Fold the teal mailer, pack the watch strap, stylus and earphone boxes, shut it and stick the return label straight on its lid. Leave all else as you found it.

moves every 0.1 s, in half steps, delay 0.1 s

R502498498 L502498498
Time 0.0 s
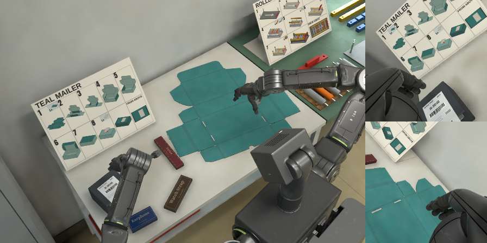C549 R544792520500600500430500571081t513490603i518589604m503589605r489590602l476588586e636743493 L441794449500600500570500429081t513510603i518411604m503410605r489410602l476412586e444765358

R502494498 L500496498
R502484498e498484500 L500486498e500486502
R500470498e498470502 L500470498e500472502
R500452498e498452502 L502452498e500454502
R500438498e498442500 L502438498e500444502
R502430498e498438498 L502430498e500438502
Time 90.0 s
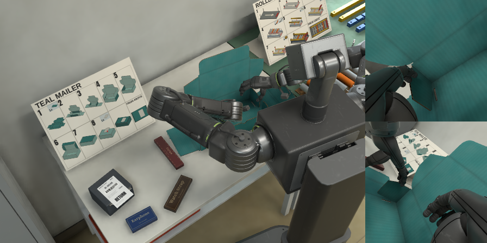C549 R557812555457590506412456517058t513504604i518574605m504575605r490575602l477575592e663753541 L518829530496600505561506421081t513531589i518390590m503389591r489389588l474394569e473749484

R625432552504474534500e588444446
R633454557500474526500
R638476559499472514500 Lm502507505
R638500559498472502500e538486468 Lt502500500e500504500
R636522559501472490500e521500479
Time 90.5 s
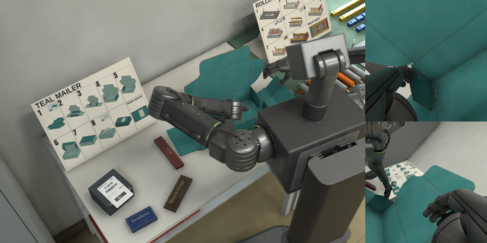C549 R578803564442581500419442503058t513504604i518574605m503575605r490575602l477575592e676746533 L518829530496600505561506421081t513531589i518390590m503390591r489389588l474394569e473749484

R629546557501472478500e502508498
R617570554504472470500e487516509
R601592549506472464500 Lt503500499
R580594539508474464500
R550570525506482472500
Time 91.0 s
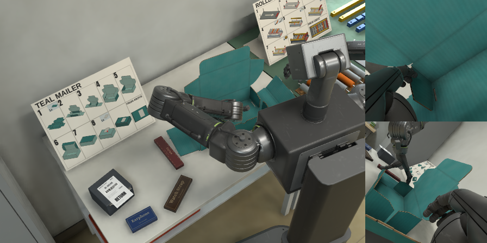C549 R603816575457590492412456484058t513504604i518574605m504575605r490575602l477575592e675748533 L518829530496600505561506421081t512531588i518390590m503390591r489389588l474394569e473748485

Lm502506504
R508514505503496492500 Lt504500500
hold
Lm502505504
Lt504500501
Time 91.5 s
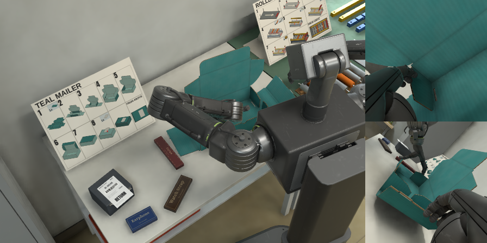C549 R607821577464593492410463480058t513504604i518574605m504575605r490575602l477575592e673749535 L518829530496600505561506421081t513531588i518390590m503390591r489389588l474394569e473748485

hold
Lt503500501
hold
Lm502504504
Lt503500500
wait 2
R492522497498500506500
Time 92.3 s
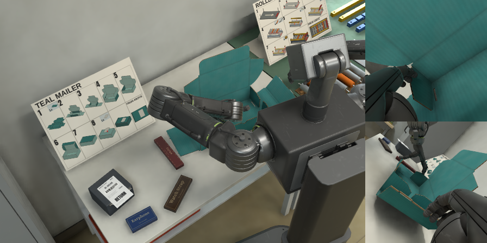C549 R607821577464593492409463480058t513504604i518574605m504575605r490575602l477575592e673749535 L518829530496600505561506421081t513531589i518390590m503389591r489389588l474394569e473748485

R484542493497500512500
R479560491497500516500
R477560488497502518500
R473538488497502514500
R471512486497502512500 Lt502500499m502506504
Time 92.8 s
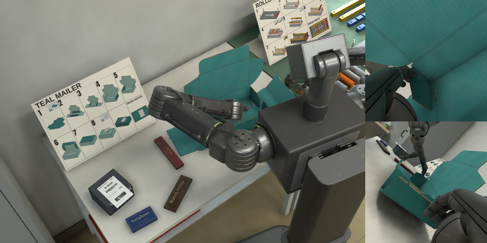C549 R603830575455589490413454481058t513504604i518574605m504575605r490575602l477575592e669756537 L518829530496600505561506421081t513531589i518390590m504388591r489389588l474394569e473748485

R463486484497500510500
R457472481497498510500
R453462481497498512500
R451460481497496512500
R451466481497496512500 Lt503500501m501507505
